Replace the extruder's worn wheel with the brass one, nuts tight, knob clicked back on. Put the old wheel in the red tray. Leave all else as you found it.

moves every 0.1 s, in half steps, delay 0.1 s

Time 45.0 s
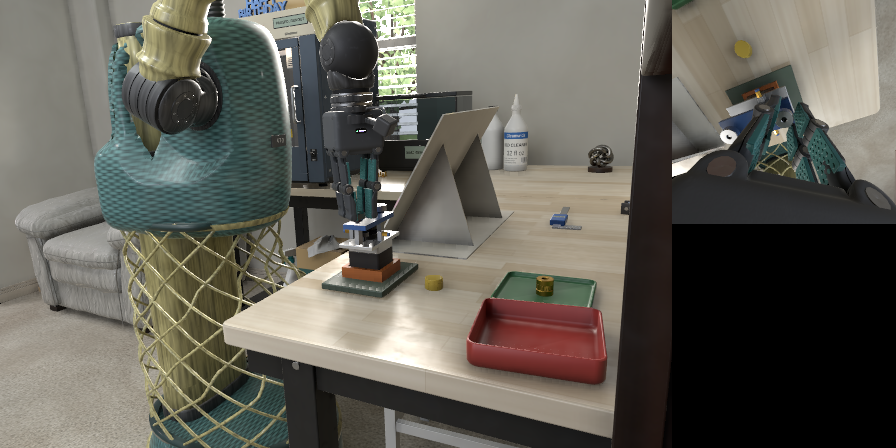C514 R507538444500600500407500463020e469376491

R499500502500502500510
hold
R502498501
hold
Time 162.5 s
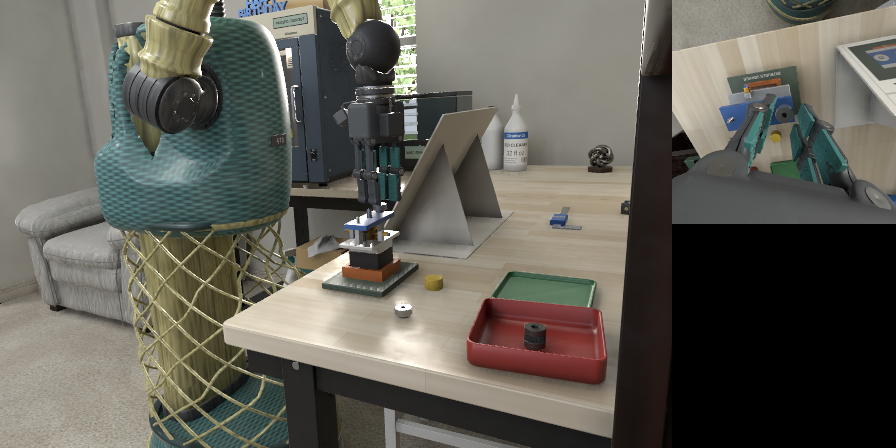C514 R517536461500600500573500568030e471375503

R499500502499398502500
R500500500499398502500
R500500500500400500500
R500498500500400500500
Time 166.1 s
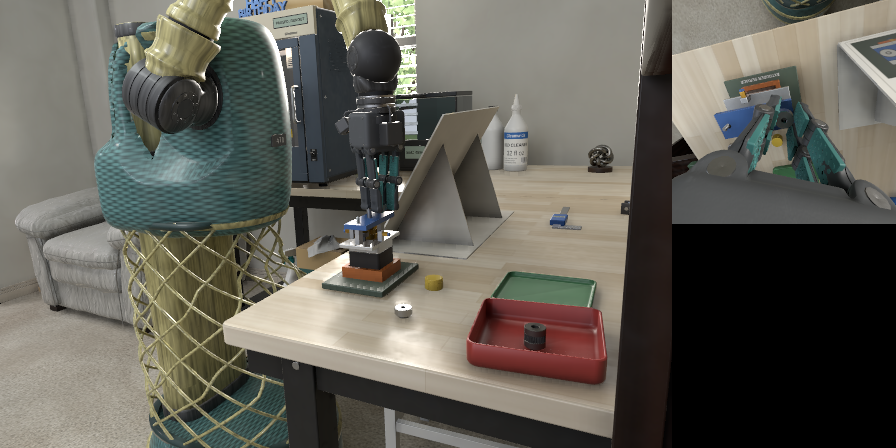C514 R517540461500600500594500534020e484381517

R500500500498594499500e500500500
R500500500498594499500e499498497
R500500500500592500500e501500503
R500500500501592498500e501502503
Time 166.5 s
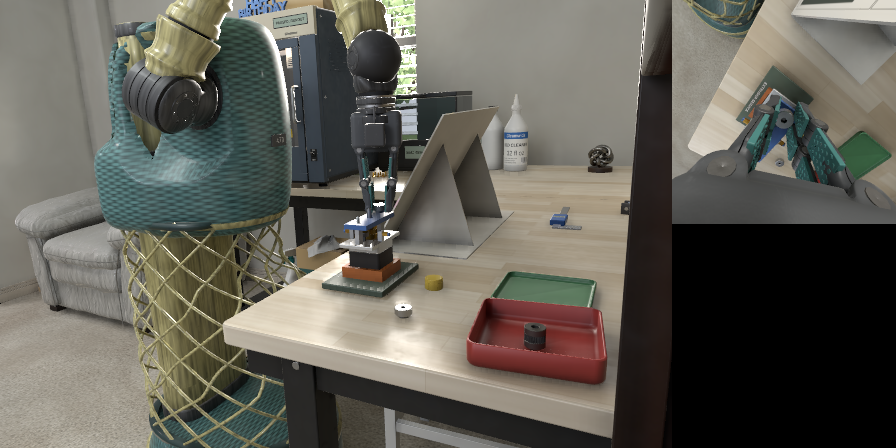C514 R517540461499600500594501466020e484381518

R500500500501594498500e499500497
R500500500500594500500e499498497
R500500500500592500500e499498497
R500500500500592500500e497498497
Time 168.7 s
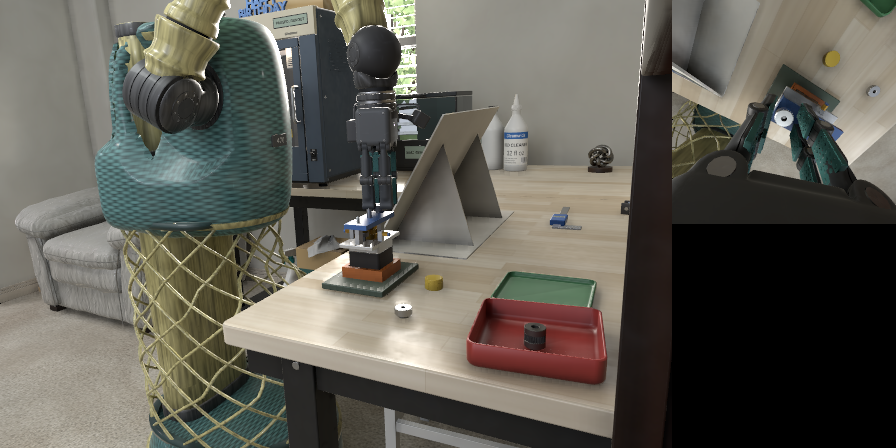C514 R517537461500600500489500401030e477377510

R502496501500392500500e463486446
R502498501500398500500
R499500502500400500500
R499500502500400500500
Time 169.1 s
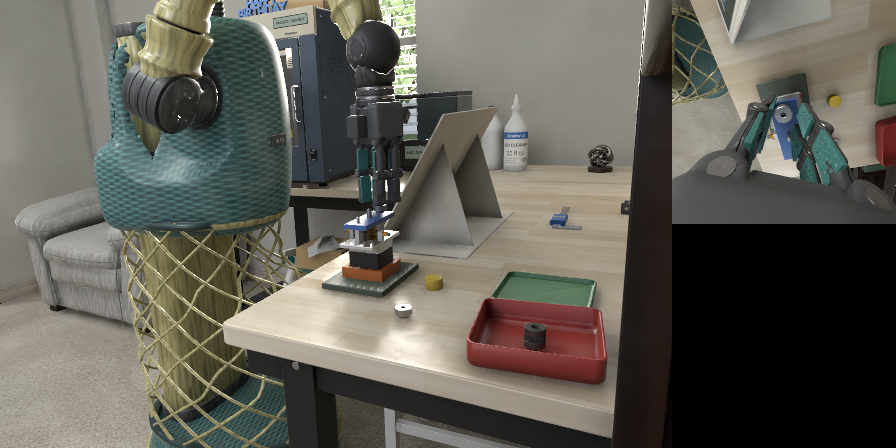C514 R517536461500600500564500423030e471375502

R500500500500400500500
R500500500500400500500
R500500500500400500500
R500500500500400500500
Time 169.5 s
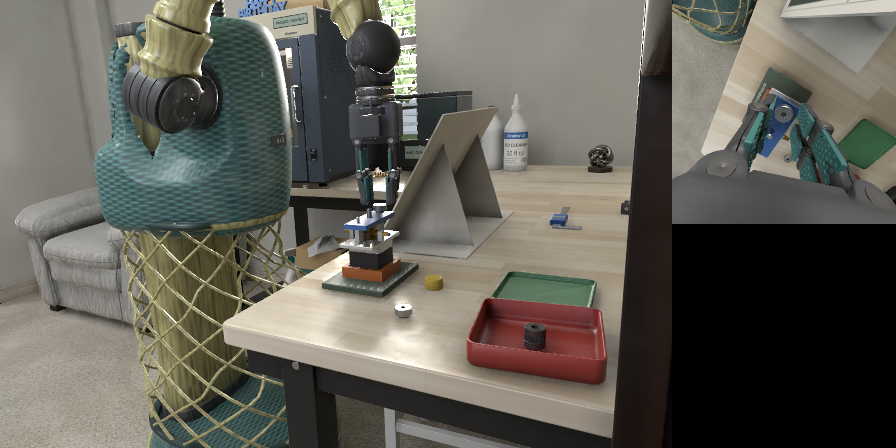C514 R517536461500600500599500488030e471375502

R500500500500398500500
R499500502500398500500
R499498502498400499500
R500498500498400499500
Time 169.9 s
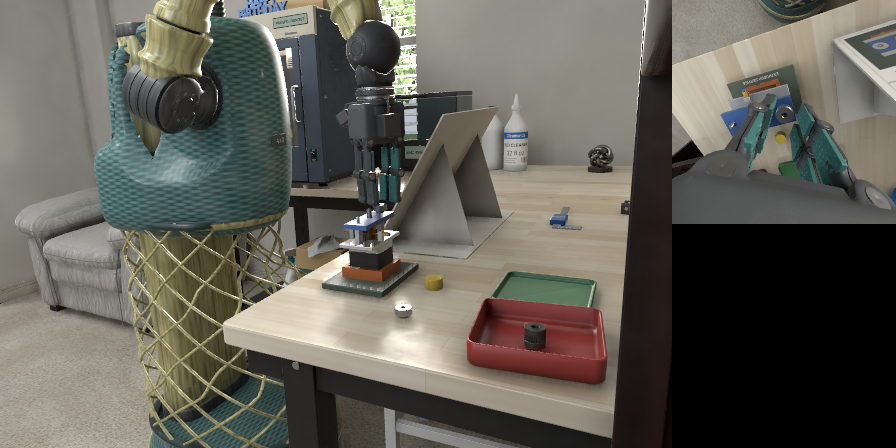C514 R517536461500600500580500560030e471375503

R500500500499400502500
R502500501499400502500
R502500501500398500500
R499500502500400500500
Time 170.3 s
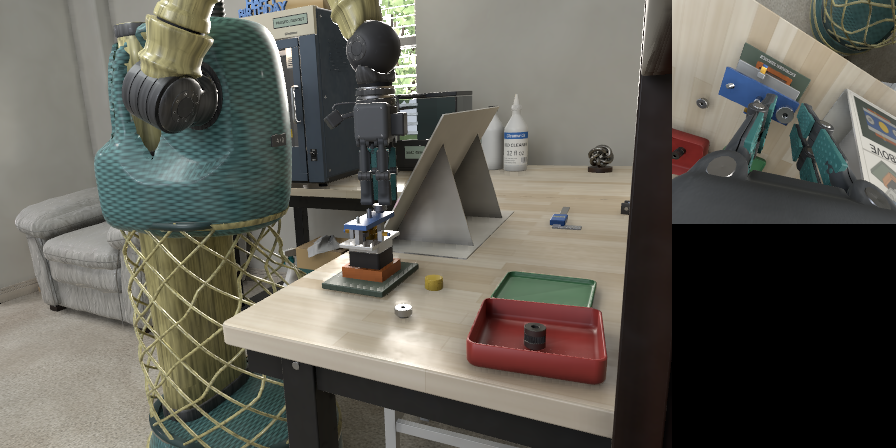C514 R517536461500600500516500599030e472375503

R498500499500400500500
R500500500500400500500
R500500500500400500500
R500502500499400502500
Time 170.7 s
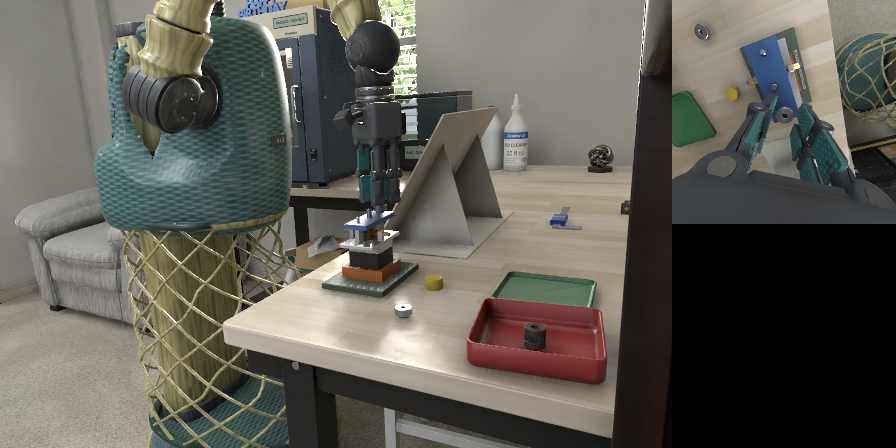C514 R517536461500600500444500583030e471375502

R500508500499400502500
R501518503500404500500
R499520502500420500500
R500510500500458500500
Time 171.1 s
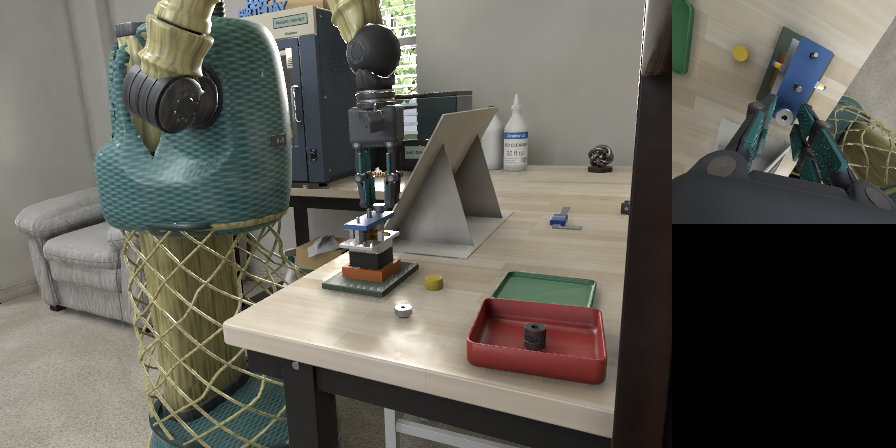C514 R517539461500600500403500524030e473376501

hold
hold
R500500500500500500500
hold
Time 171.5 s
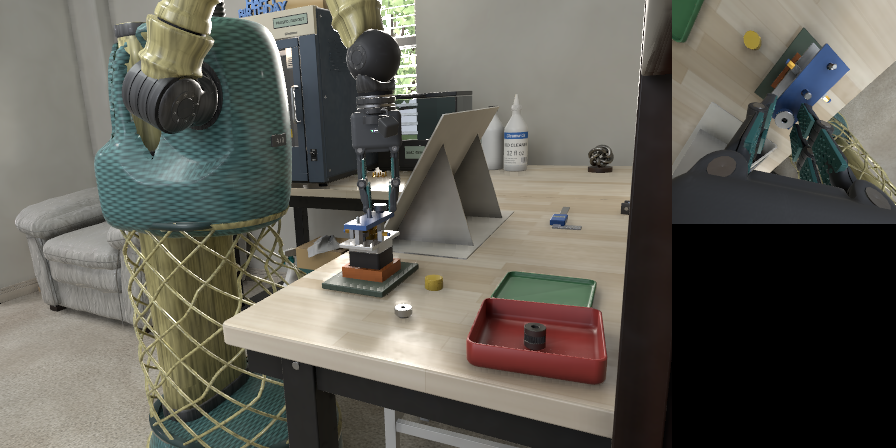C514 R517539461500600500401500513030e474377500

hold
R499500502500500500470
hold
R500500500
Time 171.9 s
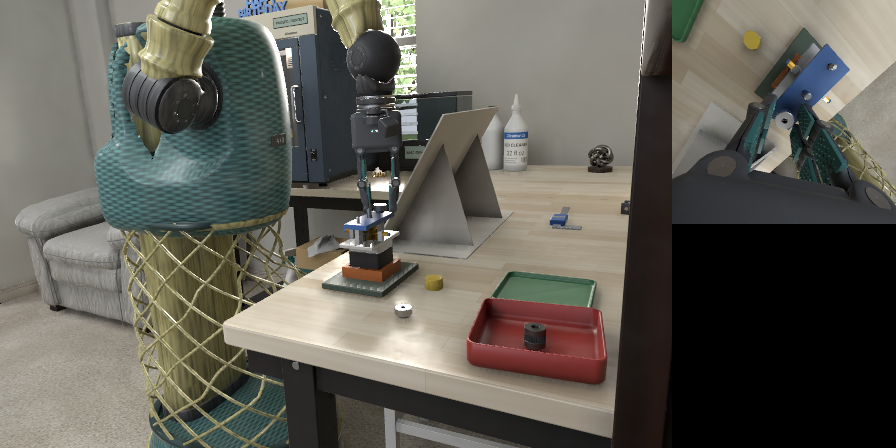C514 R517540461500600500401500513021e474377500

hold
R500500500500514500500e515504526
R500500500500550500500e541512568
R500500500500578500500
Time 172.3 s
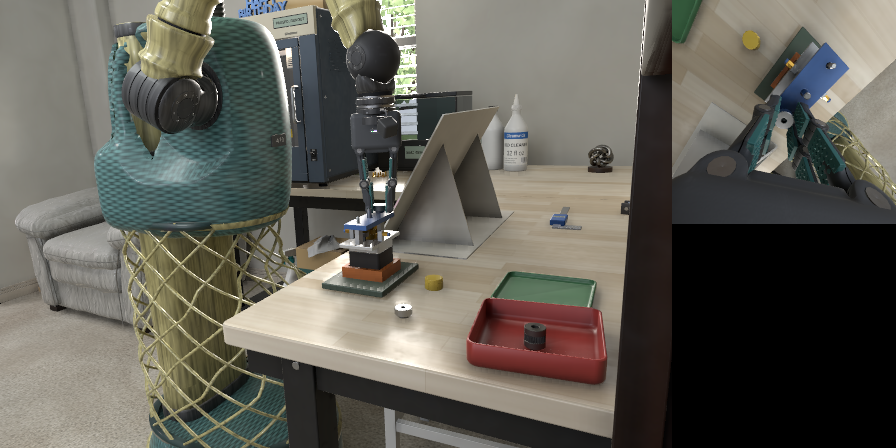C514 R517540461500600501402500522020e477378507

R500498500498588499500
R500498500498590499500e532516558
R500498500497590501500e517510531
R500498500500590500500e505504510
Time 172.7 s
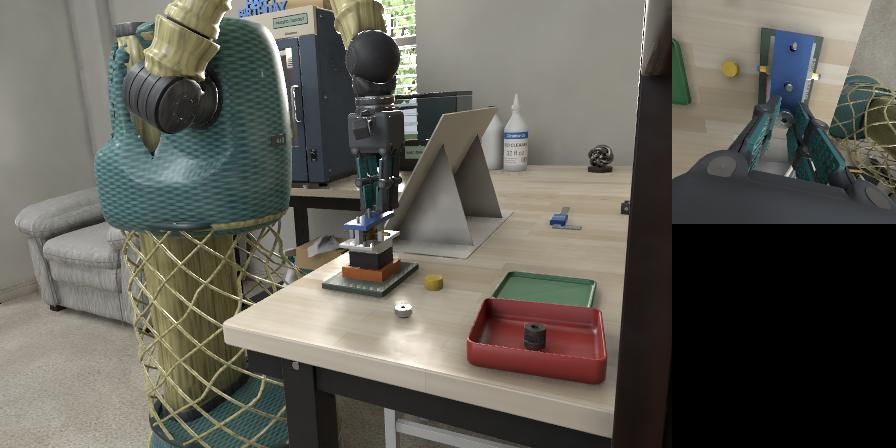C514 R517540461500600500443500582020e484381517

R500498500500588500500e498500499
R500498500500588500500e498500499
R500498500500588500500e501500503
R500498500500590500500e501500503
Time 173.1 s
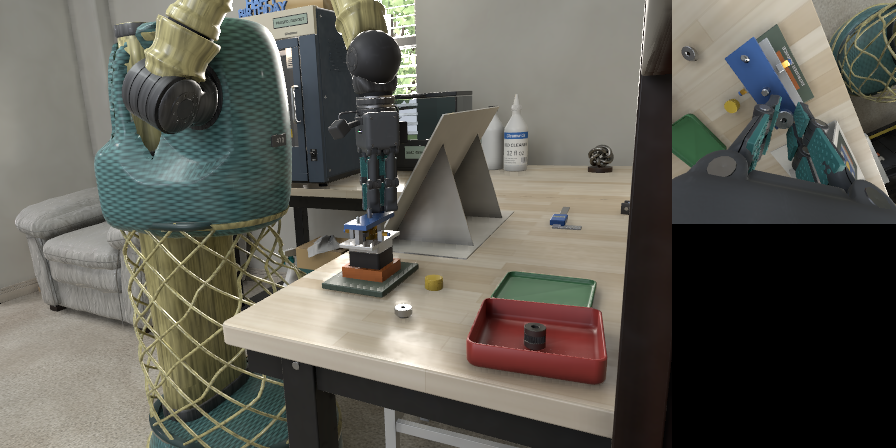C514 R517540461500600500498500600020e484381518

R500498500500590500500e499498497
R500498500500590500500e498500499
R501498498500588500500e500500500
R501498498500590500500e501500503
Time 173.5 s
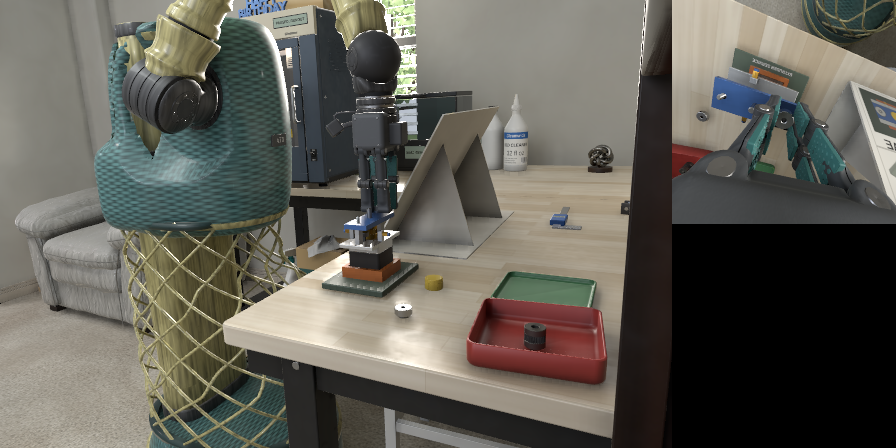C514 R517540461500600500561500579020e484381517

R501498498498590499500e498500499
R501498498498588499500e498498499
R501498498500588500500e499500502
R501498498500588500500e501502504
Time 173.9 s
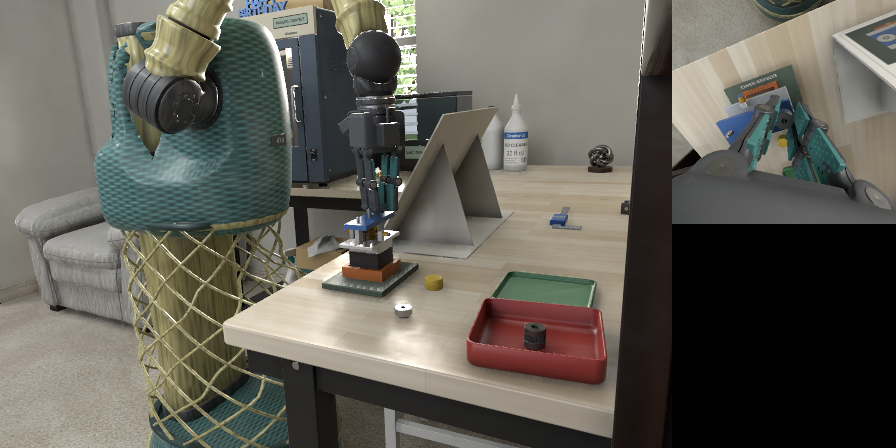C514 R517540461500600500597500523020e484381517

R501498498498590499500e499500502
R501498498498590499500e500498500
R501498498500588500500e501500503
R501498498500588500500e501500504
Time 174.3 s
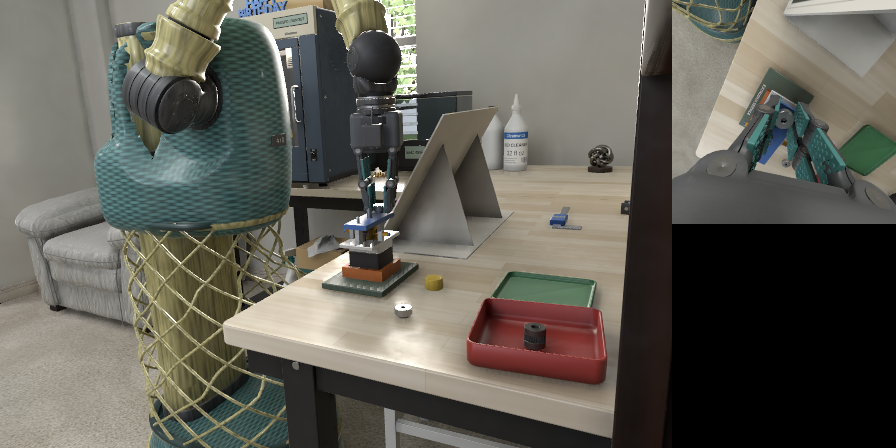C514 R517540461500600500590501457020e484381517

R501498498498590499500e498498499
R501498498498588499500e498498499
R501498498500588500500e503502505
R501498498498588499500e499500502
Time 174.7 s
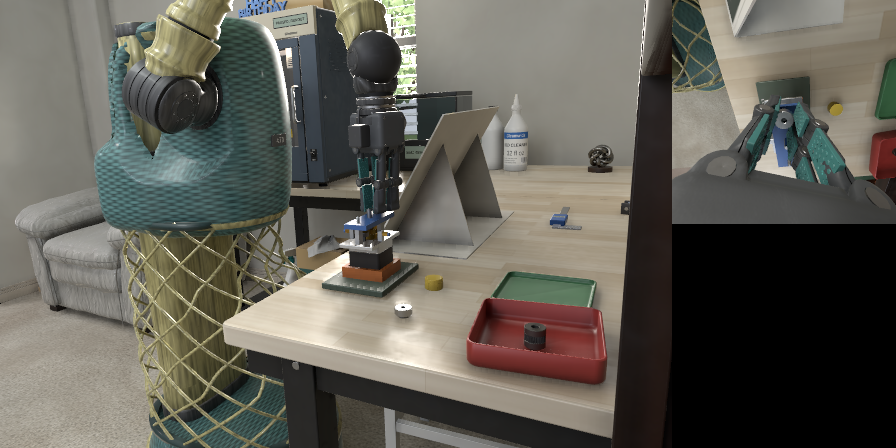C514 R517540461500600501545501410020e484381517

R500498500498570499500e499500502
R500498500500544500500e499500502
R500498500500530500500e497498497
R500498500500526500500
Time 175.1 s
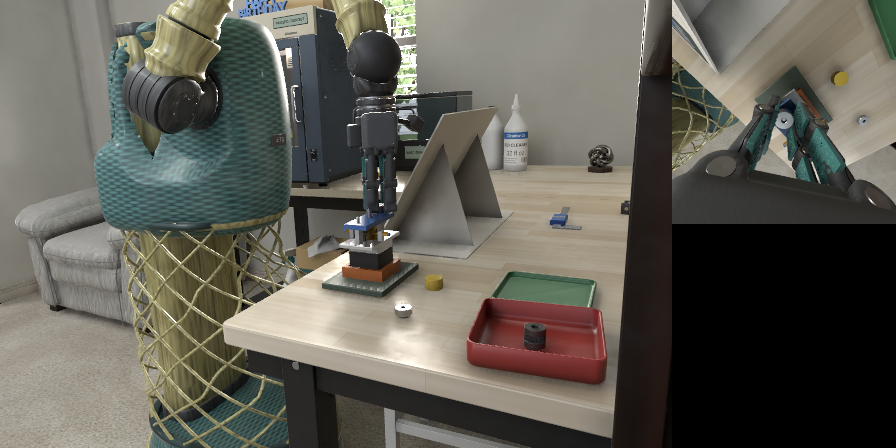C514 R517540461500600500501500400020e484381517

R500498500500526500500e499500502
R500498500500526500500
R500498500500518500500
hold
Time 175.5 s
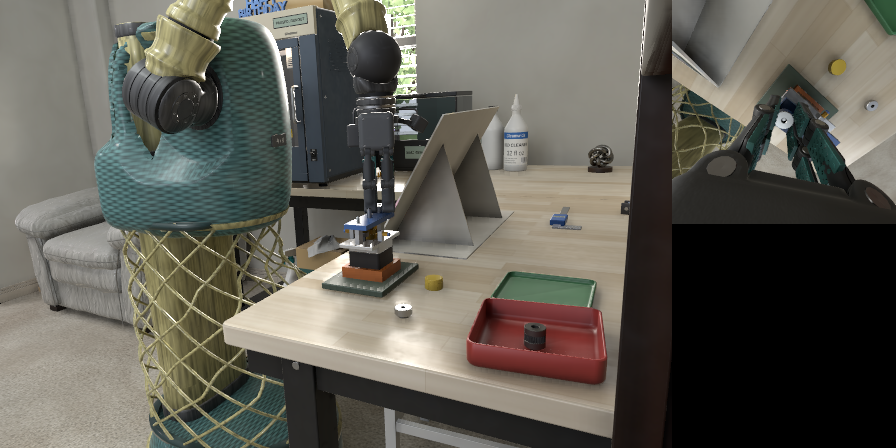C514 R517540461500600501483501402020e485381518

hold
R500498500498502499510
R500498500498502499508
R500498500500502500500
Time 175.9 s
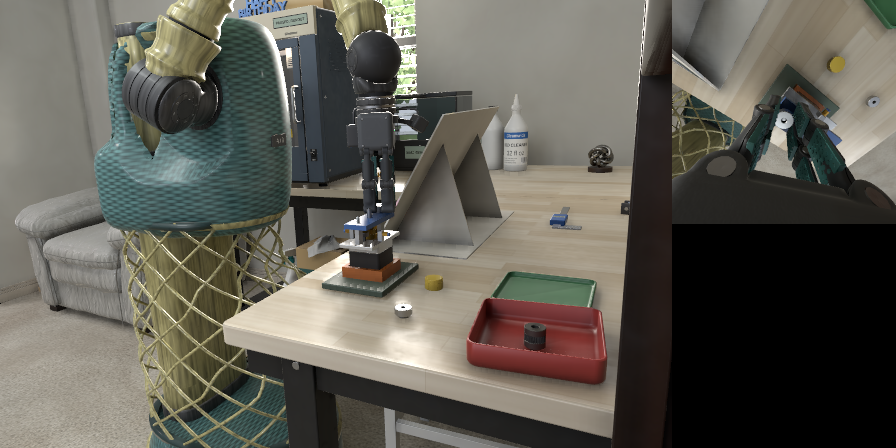C514 R517540461500600500482500402030e485381519

R500500500
hold
hold
hold
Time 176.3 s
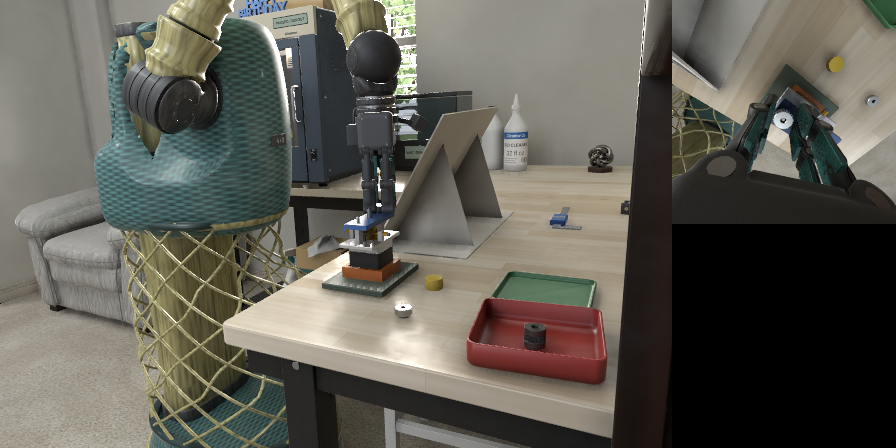C514 R517540461500600500481500402028e485381518

R500482500e480488498
R500464494500494500500e469480498
R500462460500474500500e471482472
R504472422500456500500e486494445
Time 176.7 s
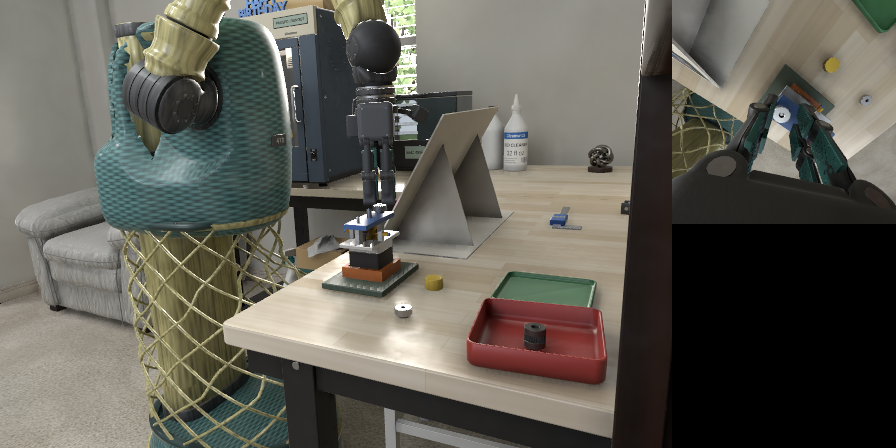C514 R517534458500600500489500401028e480378516

R507486391500444500500e510514442
R506496382500438500500e534528448
R504500382499434502500e544538449
R506508382497434501500e551544447
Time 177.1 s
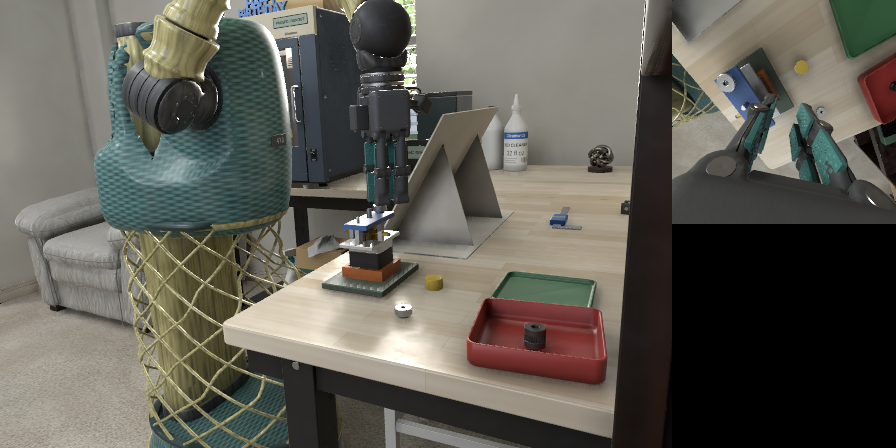C514 R519532433500600501534501406028e485383503

R506540397498436499500e552554437
R505574418498436499500e553562427
R504596447498438499500e552568430
R503602470498444499500e545564439
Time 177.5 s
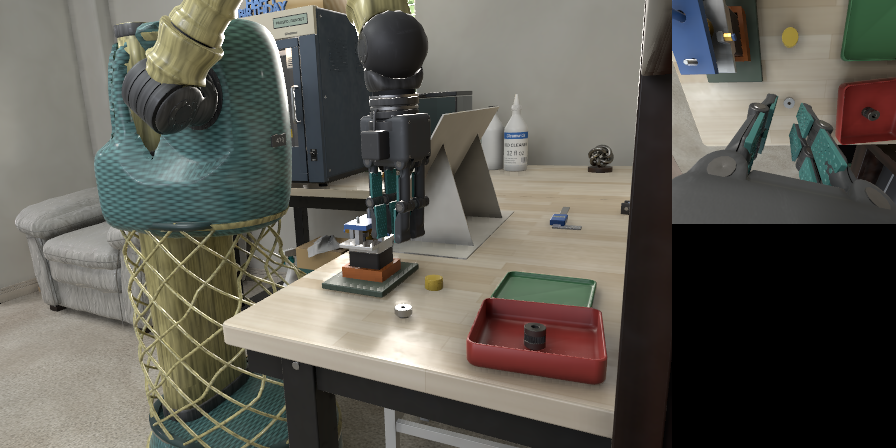C514 R520546415500600501574501433028e496396488

R501584490498462499500e536552459
R501560498498482499500
R499530502
hold
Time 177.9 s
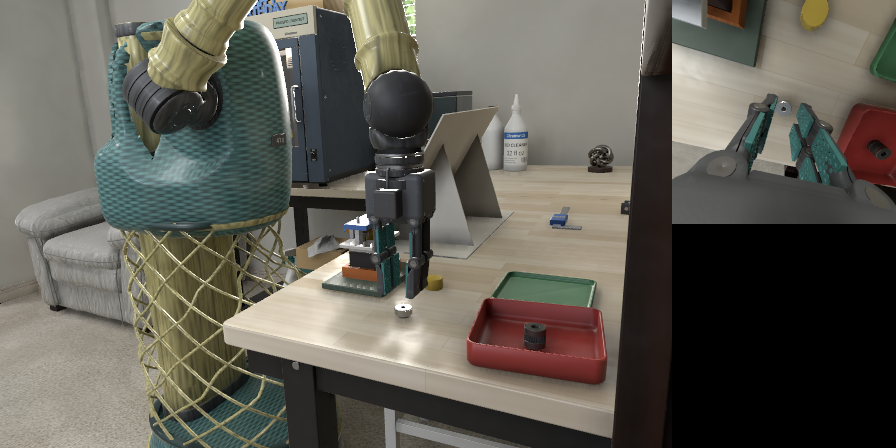C514 R520560413500600501585501447028e501404481

hold
hold
hold
hold
R501500503
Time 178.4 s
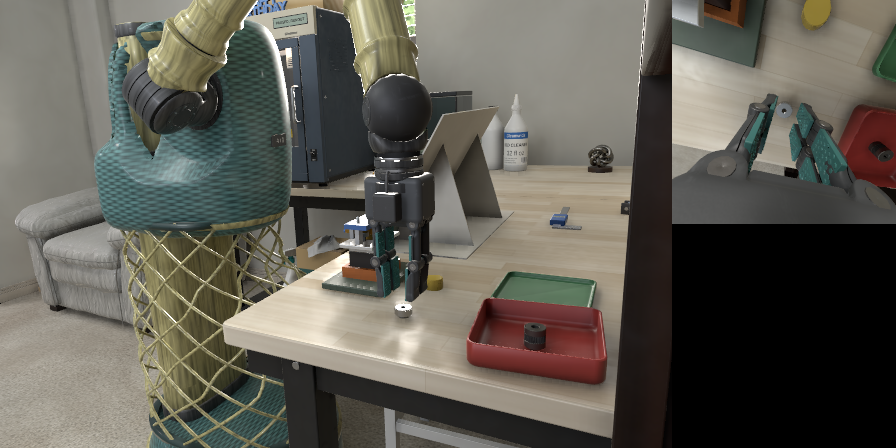C514 R520559413500600500585500447028e501404481

hold
hold
hold
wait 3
R500516500500500500506
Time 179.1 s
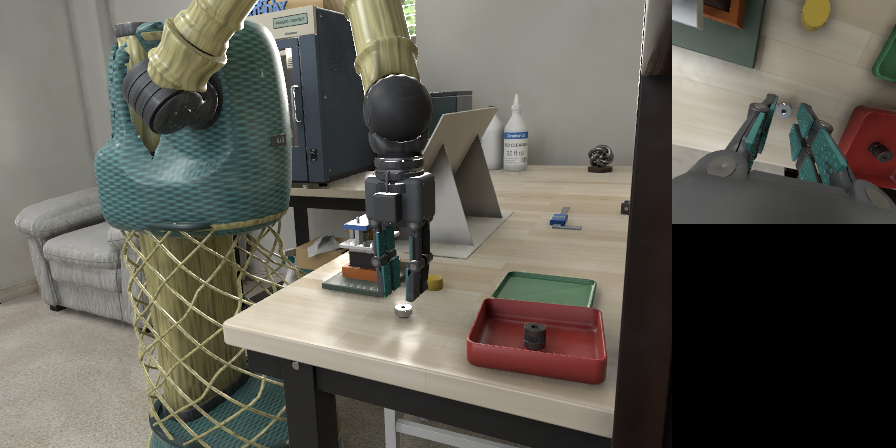C514 R520559413500600500585500447028e501404481

R500532500
R500536500
R499528502
R499512502
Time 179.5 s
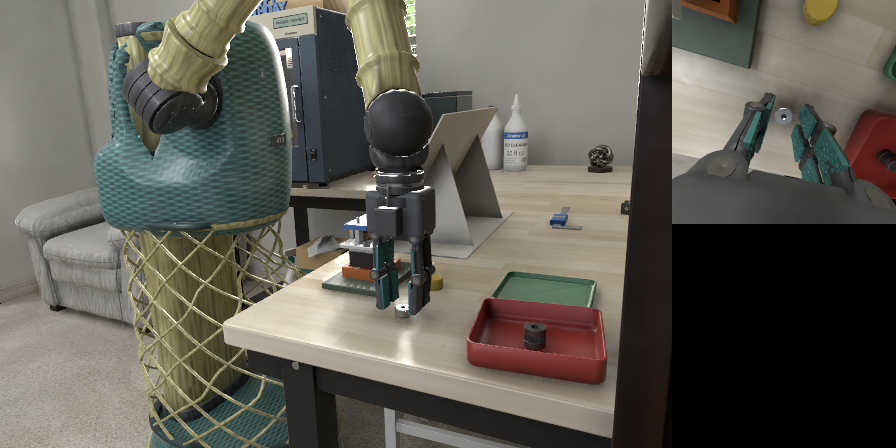C514 R520566413500600500585501447034e503408478

hold
hold
R500500500500500500478
hold
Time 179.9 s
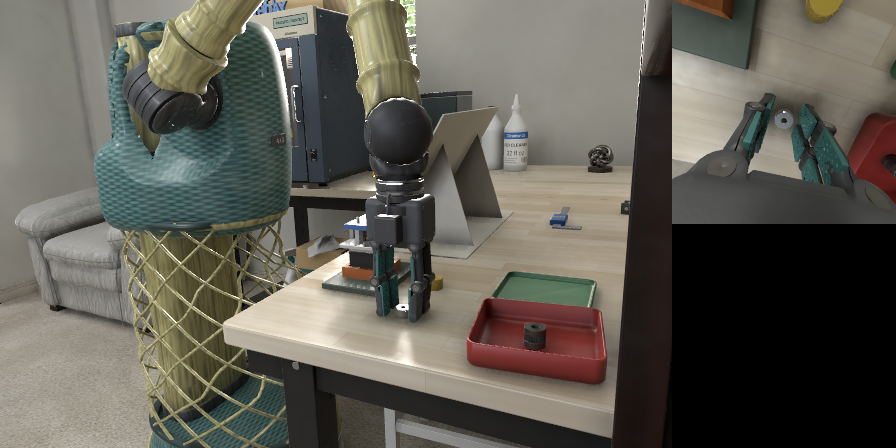C514 R520567413500600500585500447031e503408477

hold
hold
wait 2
R500478500
R500456500500498500500e485472520
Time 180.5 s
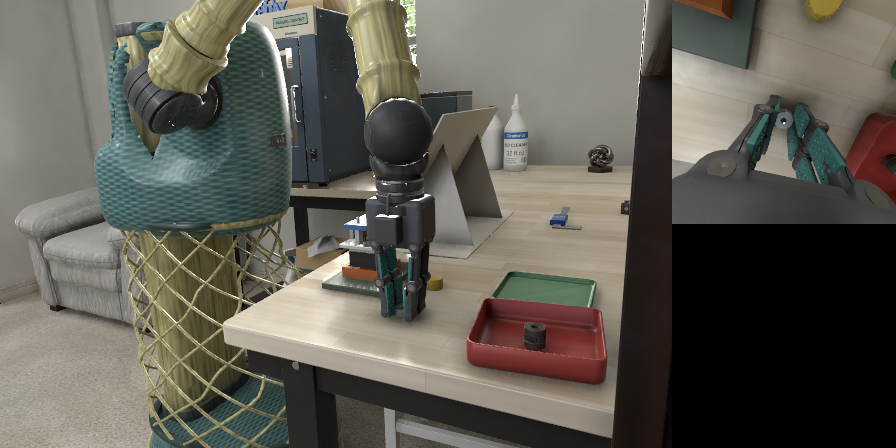C514 R520566413500600500585500447021e503407478

R499440502500488500500e476462524
R499436504500474500500e470458522
R499442504500444500500e456454505
R499450504500414500500e442454484
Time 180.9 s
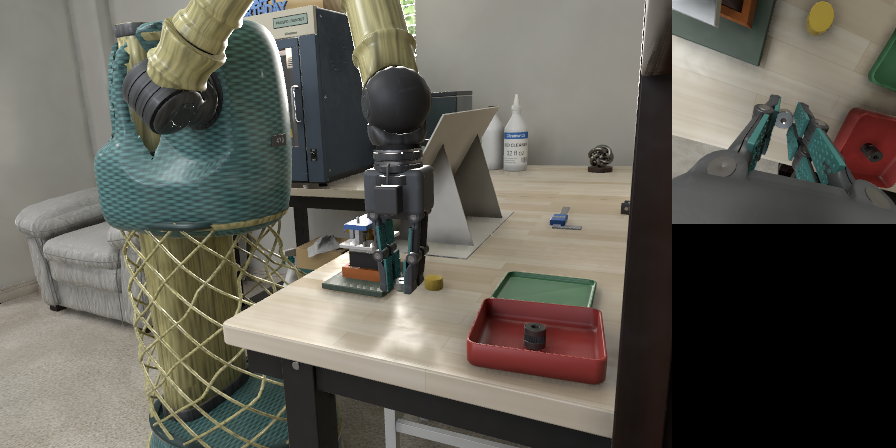C514 R520554414500600500592500460021e496398482

R497454503500402500500e433454474
R496456505500402500500e429458473
R497458510499404502500e445464489
R496458513499406502500e465472510
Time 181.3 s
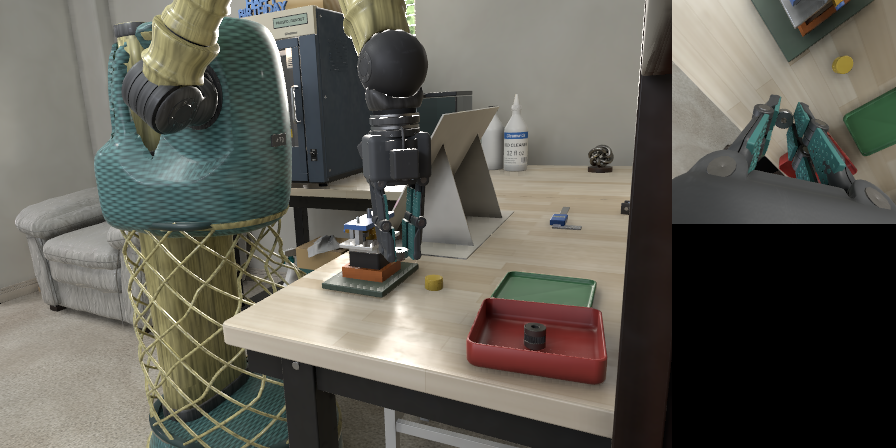C514 R519544415500600500595500532021e482389478

R495460517500406500500e469472517
R493462523502404501500e471474520
R490464526502400501500e476474528
R488470530500400500500e480476531
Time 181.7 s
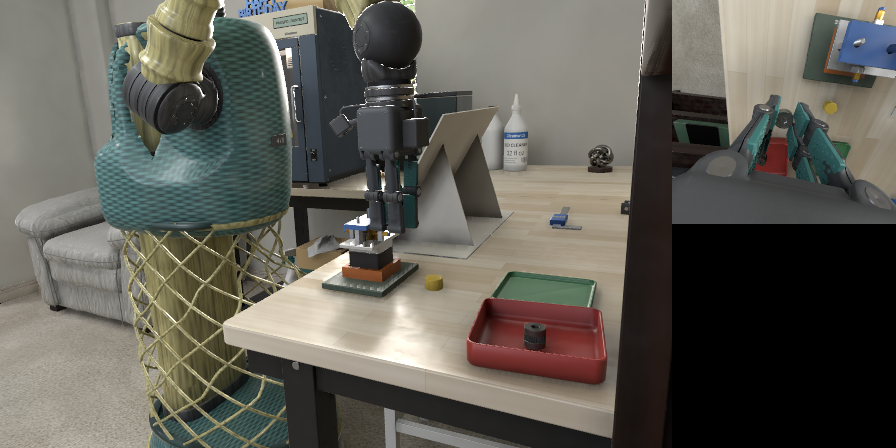C514 R517535419500600500549500587021e476383483

R486478537499400502500e482478530
R483484539499398502500e482480530
R483492541500398500500e485484527
R483498541502400501500e486486523
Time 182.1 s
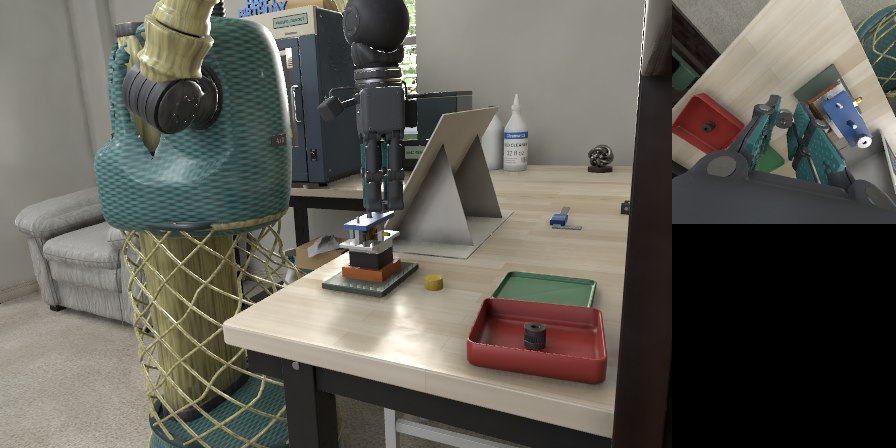C514 R514531426500600499475501597021e471378489

R482500543499400502500e488486519
R484500543500400500500e486486519
R482502543502400501500e486488519
R482504543500402500500e488490517
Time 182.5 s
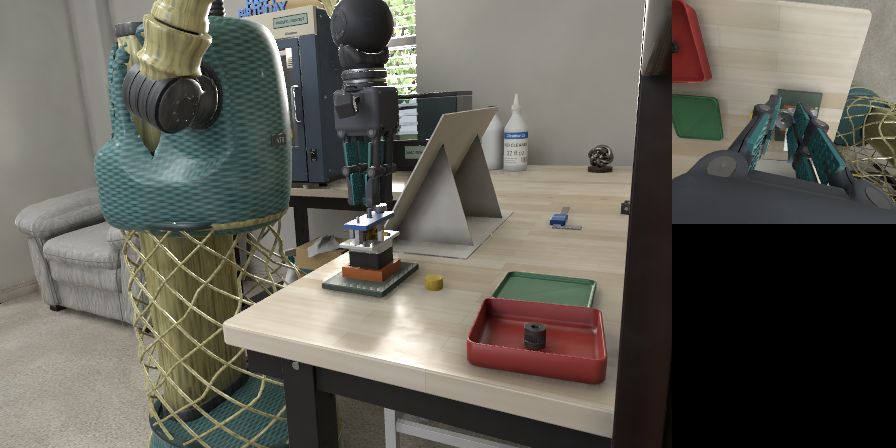C514 R510531436500600500415501553021e468375494

R485510539500428500500e496494518
R487516536499460502500e509500518
R491512522499484502500e509502511
R495504509502496501500e503500503
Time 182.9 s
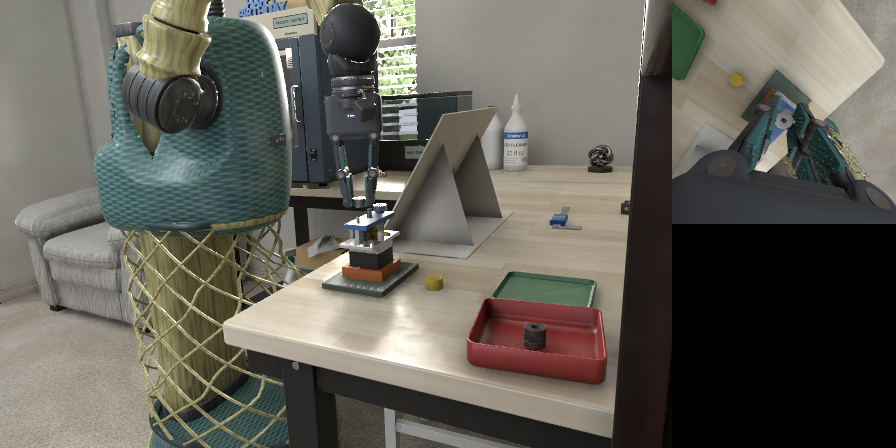C514 R507534444500600499401500510021e469375497

hold
hold
hold
hold
